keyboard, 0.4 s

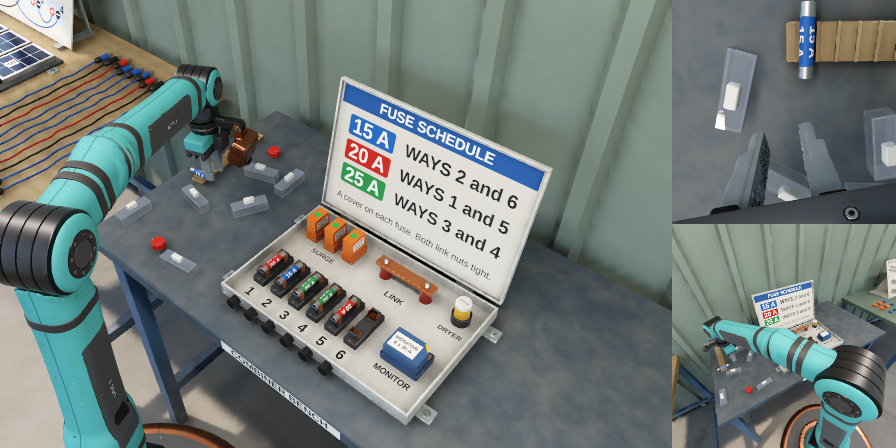R -290 962 1160, 0 100 0, 39 0 92, 26. Camera 1032, -1 70 71, 100 1 0

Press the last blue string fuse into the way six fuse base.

> a28 f11 w36 e8
